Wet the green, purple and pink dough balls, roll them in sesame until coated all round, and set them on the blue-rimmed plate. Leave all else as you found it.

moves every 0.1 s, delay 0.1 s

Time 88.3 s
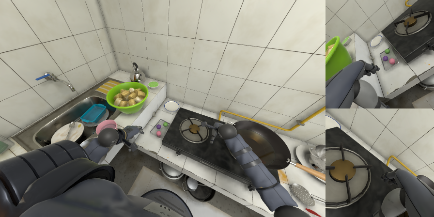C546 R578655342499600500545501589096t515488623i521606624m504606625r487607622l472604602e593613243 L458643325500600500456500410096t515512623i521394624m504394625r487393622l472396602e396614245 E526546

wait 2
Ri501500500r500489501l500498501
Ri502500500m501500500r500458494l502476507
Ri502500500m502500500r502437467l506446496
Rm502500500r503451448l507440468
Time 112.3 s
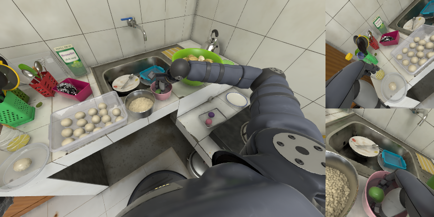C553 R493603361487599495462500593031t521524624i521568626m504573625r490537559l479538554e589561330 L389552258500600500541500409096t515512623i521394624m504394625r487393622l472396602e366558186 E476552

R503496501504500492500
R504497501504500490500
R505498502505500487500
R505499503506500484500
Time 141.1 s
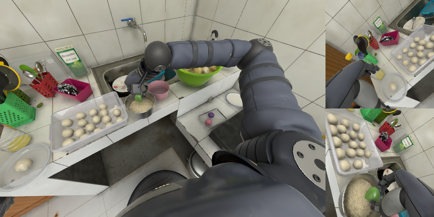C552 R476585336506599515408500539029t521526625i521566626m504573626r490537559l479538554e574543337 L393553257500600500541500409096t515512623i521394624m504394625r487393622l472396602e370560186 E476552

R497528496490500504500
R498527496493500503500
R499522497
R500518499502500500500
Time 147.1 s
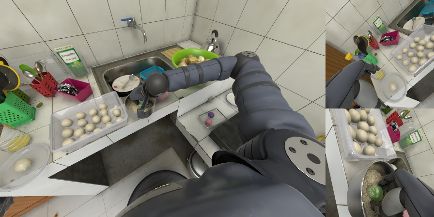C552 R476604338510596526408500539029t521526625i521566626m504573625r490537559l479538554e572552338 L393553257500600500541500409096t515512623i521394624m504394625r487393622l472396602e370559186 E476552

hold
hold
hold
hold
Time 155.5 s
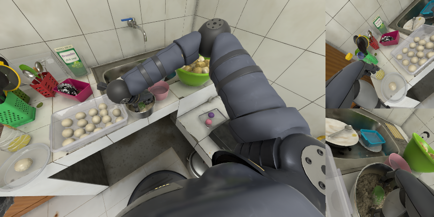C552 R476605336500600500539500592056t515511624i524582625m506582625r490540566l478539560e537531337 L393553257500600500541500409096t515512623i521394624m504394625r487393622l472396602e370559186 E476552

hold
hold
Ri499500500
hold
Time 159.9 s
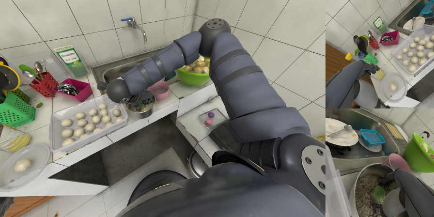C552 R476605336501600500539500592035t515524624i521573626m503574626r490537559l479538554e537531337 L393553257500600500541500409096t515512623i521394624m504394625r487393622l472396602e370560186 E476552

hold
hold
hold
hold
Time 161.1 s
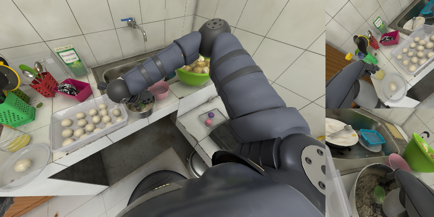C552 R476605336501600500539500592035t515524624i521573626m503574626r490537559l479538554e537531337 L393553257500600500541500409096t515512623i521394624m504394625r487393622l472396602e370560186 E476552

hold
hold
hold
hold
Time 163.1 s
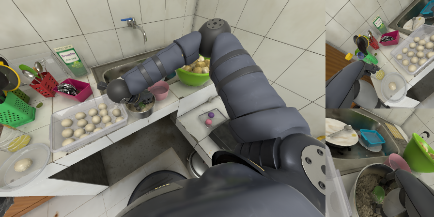C552 R476605336501600500539500592034t515524624i521573626m503574626r490537559l479538554e537531337 L393553257500600500541500409096t515512623i521394624m504394625r487393622l472396602e370560186 E476552

hold
hold
hold
hold
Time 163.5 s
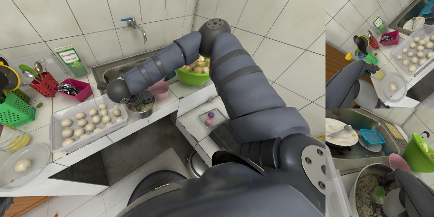C552 R476605336501600500539500592034t515524624i521573626m503574626r490537559l479538554e537531337 L393553257500600500541500409096t515512623i521394624m504394625r487393622l472396602e370560186 E476552

hold
hold
hold
hold
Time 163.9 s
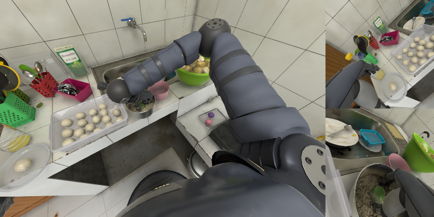C552 R476605336501600500539500592034t515524624i521573626m503574626r490537559l479538554e537531337 L393553257500600500541500409096t515512623i521394624m504394625r487393622l472396602e370560186 E476552

hold
hold
hold
hold
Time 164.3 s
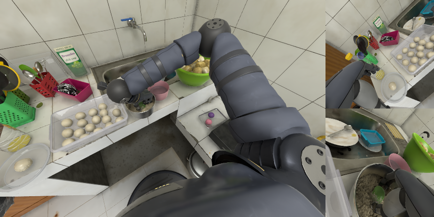C552 R476605336501600500539500592034t515524624i521573626m503574626r490537559l479538554e537531337 L393553257500600500541500409096t515512623i521394624m504394625r487393622l472396602e370560186 E476552

hold
hold
hold
hold
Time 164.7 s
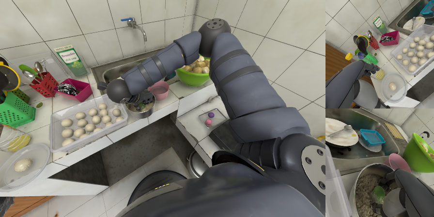C552 R476605336501600500539500592034t515524624i521573626m503574626r490537559l479538554e537531337 L393553257500600500541500409096t515512623i521394624m504394625r487393622l472396602e370560186 E476552

hold
R501501499497500493500
R503502499494500486500e483494495
R503502498493500483500e478488492 L500500500
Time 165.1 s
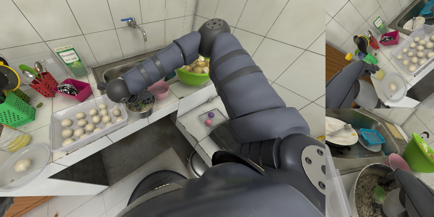C552 R476605336505600499539500592034t515524624i521573626m503574626r490537559l479538554e536531337 L393553257500600500541500409096t515512623i521394624m504394625r487393622l472396602e370560186 E476552

R504501498493500483500
R504501497493500483500
R504501497493500485500
R500500499498500496500m500496499
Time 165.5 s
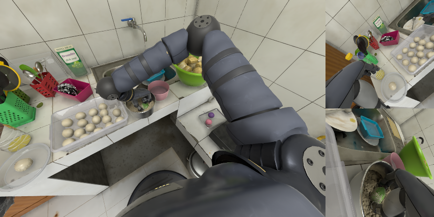C552 R478607332529595488540499592034t515524624i521572626m503574626r490537559l479538554e526530330 L393555253500600500541500409096t515512623i521394624m504394625r487393622l472396602e369561182 E476552

R497500501503499508500m500495499e508495501
R496500502506499515500
R496500502507500517500
R495500502507500517500m500494499
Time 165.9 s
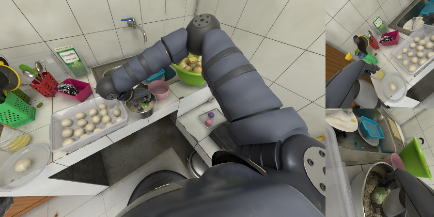C552 R478605336523597491539500592033t515524624i521571626m503572626r490537559l479538554e529528334 L394553257500600500541500409096t515512623i521394624m504394625r487393622l472396602e370559186 E476552

R494500501506500517500m500493499
R494499500506500516500
R495499498505500512500
R497499497501500504500
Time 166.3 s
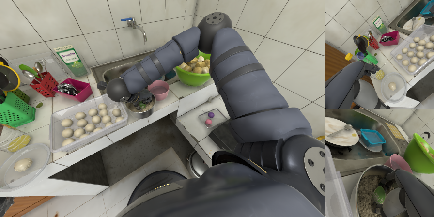C552 R475605337498600501539500592031t514524624i521571626m502569626r490537559l479538554e536527336 L393553257500600500541500409096t515512623i521394624m504394625r487393622l472396602e370559186 E476552

R499500497498500496500
hold
R500500498
hold
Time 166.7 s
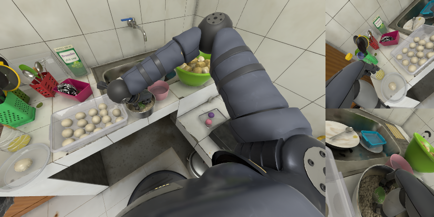C552 R474605337498600501539500592031t515524624i521571626m502569626r490537559l479538554e536527336 L393553257500600500541500409096t515512623i521394624m504394625r487393622l472396602e370559186 E476552

hold
hold
hold
hold
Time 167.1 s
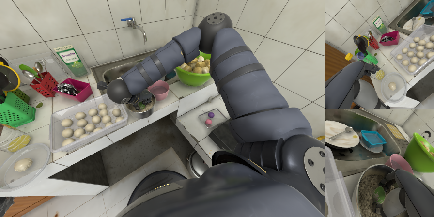C552 R474605336498600501539500592031t515524624i521571626m502569626r490537559l479538554e536527336 L393553257500600500541500409096t515512623i521394624m504394625r487393622l472396602e370559186 E476552

hold
hold
hold
hold
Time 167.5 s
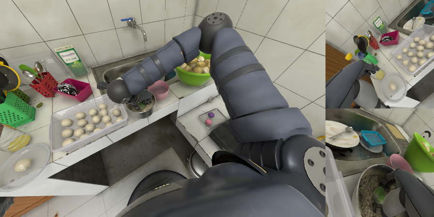C552 R474605336498600501539500592031t515524624i521571626m502568626r490537559l479538554e536527336 L393553257500600500541500409096t515512623i521394624m504394625r487393622l472396602e370559186 E476552

hold
hold
hold
hold
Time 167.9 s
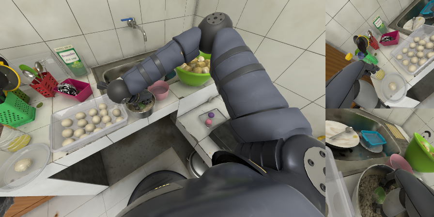C552 R474605336498600501539500592031t515524624i521571626m502568626r490537559l479538554e536527336 L393553257500600500541500409096t515512623i521394624m504394625r487393622l472396602e370559186 E476552

hold
hold
hold
hold
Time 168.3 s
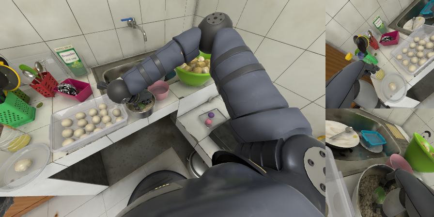C552 R474605336498600501539500592031t515524624i521571626m502568626r490537559l479538554e536527336 L393553257500600500541500409096t515512623i521394624m504394625r487393622l472396602e370559186 E476552

hold
hold
hold
hold
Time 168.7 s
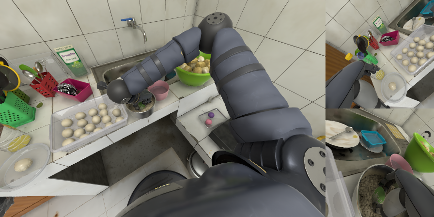C552 R474605336498600501539500592030t515524624i521571626m502568626r490537559l479538554e536527336 L393553257500600500541500409096t515512623i521394624m504394625r487393622l472396602e370559186 E476552

hold
hold
hold
hold
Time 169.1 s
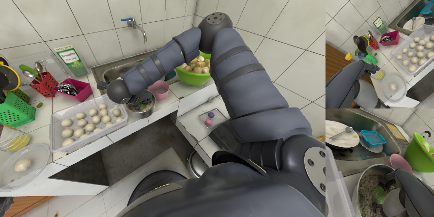C552 R474605336498600501539500592030t515524624i521571626m502568626r490537559l479538554e536527336 L393553257500600500541500409096t515512623i521394624m504394625r487393622l472396602e370559186 E476552

hold
hold
hold
hold
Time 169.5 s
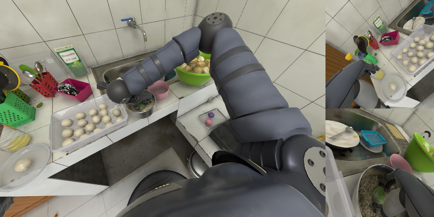C552 R474605336498600501539500592030t515524624i521571626m502567625r490537559l479538554e536527336 L393553257500600500541500409096t515512623i521394624m504394625r487393622l472396602e370559186 E476552

hold
hold
hold
hold
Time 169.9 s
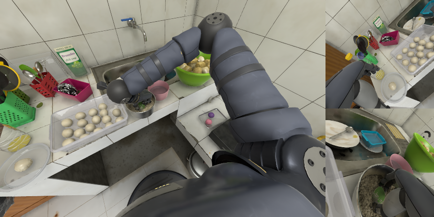C552 R474605336498600501539500592030t515524624i521571626m502567625r490537559l479538554e536527336 L393553257500600500541500409096t515512623i521394624m504394625r487393622l472396602e370559186 E476552

hold
hold
hold
hold
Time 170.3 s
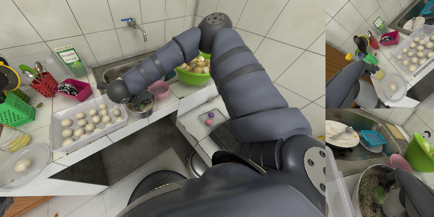C552 R474605336498600501539500592030t515524624i521571626m503567625r490537559l479538554e536527336 L393553257500600500541500409096t515512623i521394624m504394625r487393622l472396602e370559186 E476552

hold
hold
hold
hold
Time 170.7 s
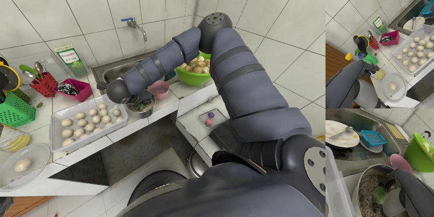C552 R474605336498600501539500592030t515524624i521571626m503567625r490537559l479538554e536527336 L393553257500600500541500409096t515512623i521394624m504394625r487393622l472396602e370559186 E476552

hold
hold
hold
hold
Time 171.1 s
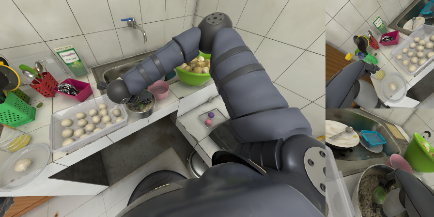C552 R474605336498600501539500592030t515524624i521571626m503567625r490537559l479538554e536527336 L393553257500600500541500409096t515512623i521394624m504394625r487393622l472396602e370559186 E476552

hold
hold
hold
hold
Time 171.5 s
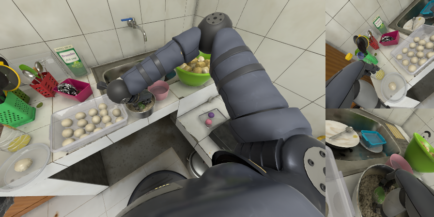C552 R474605336498600501539500592030t515524624i521571626m503566625r490537559l479538554e536527336 L393553257500600500541500409096t515512623i521394624m504394625r487393622l472396602e370559186 E476552

hold
hold
hold
hold
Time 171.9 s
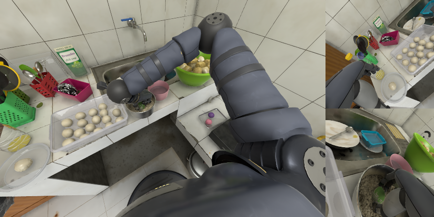C552 R474605336498600501539500592030t515524624i521571626m503566625r490537559l479538554e536527336 L393553257500600500541500409096t515512623i521394624m504394625r487393622l472396602e370559186 E476552

hold
hold
hold
hold
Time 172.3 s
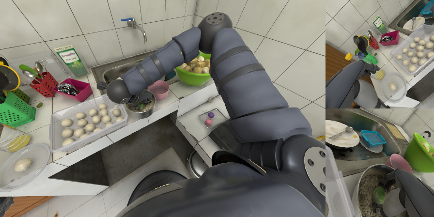C552 R474605336498600501539500592030t515524624i521571626m503566625r490537559l479538554e536527336 L393553257500600500541500409096t515512623i521394624m504394625r487393622l472396602e370559186 E476552

hold
hold
hold
hold
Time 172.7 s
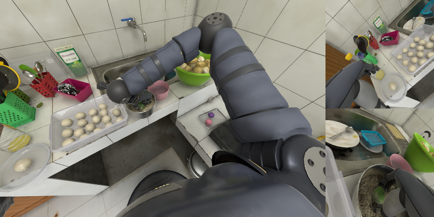C552 R474605336498600501539500592030t515524624i521571626m503566625r490537559l479538554e536527336 L393553257500600500541500409096t515512623i521394624m504394625r487393622l472396602e370559186 E476552

hold
hold
hold
hold
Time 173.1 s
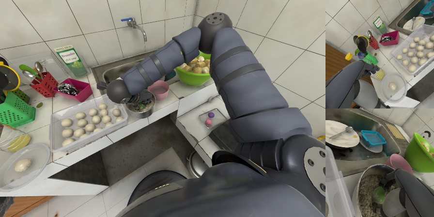C552 R474605336498600501539500592030t515524624i521571626m503566625r490537559l479538554e536527336 L393553257500600500541500409096t515512623i521394624m504394625r487393622l472396602e370559186 E476552

hold
hold
hold
hold
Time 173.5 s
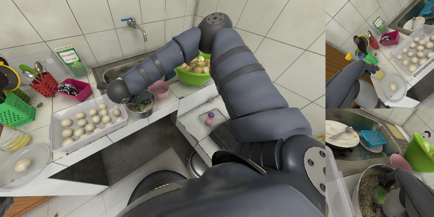C552 R474605336498600501539500592030t515524624i521571626m503566625r490537559l479538554e536527336 L393553257500600500541500409096t515512623i521394624m504394625r487393622l472396602e370559186 E476552

hold
hold
hold
hold
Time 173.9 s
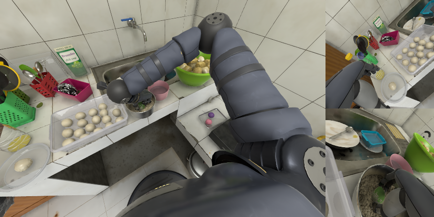C552 R474605336498600501539500592030t515524624i521571626m503566625r490537559l479538554e536527336 L393553257500600500541500409096t515512623i521394624m504394625r487393622l472396602e370559186 E476552

hold
hold
hold
hold
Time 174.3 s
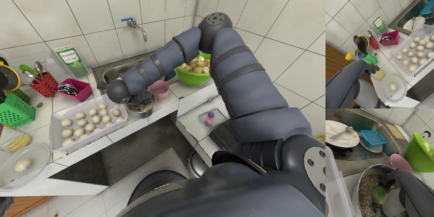C552 R474605336498600501539500592030t515524624i521571626m503566625r490537559l479538554e536527336 L393553257500600500541500409096t515512623i521394624m504394625r487393622l472396602e370559186 E476552

hold
hold
hold
hold
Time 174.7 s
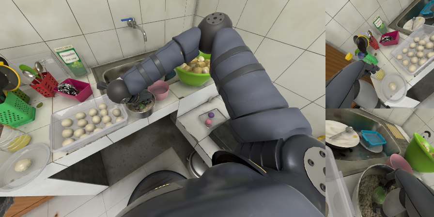C552 R474605336498600501539500592030t515524624i521571626m503566625r490537559l479538554e536527336 L393553257500600500541500409096t515512623i521394624m504394625r487393622l472396602e370559186 E476552

hold
Rt500494500i503504500m504510500r500502505l500501505
Rt500489500i504509500m505515500
Ri504509500m506515500
